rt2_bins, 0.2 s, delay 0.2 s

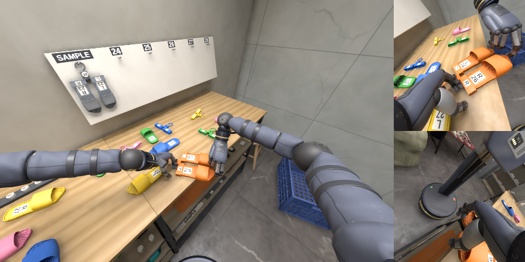R 490 -146 14, 3 10 -99, -96 29 0, 59, tips 15 10 125, 24 83 126, 7 83 125, -10 40 66, -21 39 59. L 487 69 17, -11 -25 -96, -91 42 0, 30, tips 15 -24 125, 23 -69 126, 6 -69 125, -10 -40 66, -21 -39 60. Base. Head -6 40. Camera 134 -9 543, 76 -8 -64, -10 -99 0

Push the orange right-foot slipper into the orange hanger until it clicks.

0 130 137 128 128 128 128 100 128 128 128 128 128 128 128 128 128 128 128 128 128 128 128 128 128 128 128 128 128 173 128 128 128 128 128 128 128 128 128 128 128 128 128 128 128 128 128 128 128 128
